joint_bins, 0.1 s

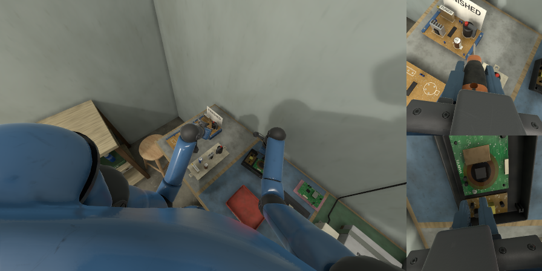R joints -2 20 85 0 -105 115, 555 -201 866, 0 0 -100, -92 39 0, 17. L joints -10 0 131 0 -88 0, 525 137 1027, 67 -12 -73, -17 -99 0, 33. Torso joints 708. Base. Camera 98 21 1622, 54 17 -83, 30 -95 0

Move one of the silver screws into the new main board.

128 127 123 128 133 128 47 128 128 128 128 128 128 62 128 128 128 128
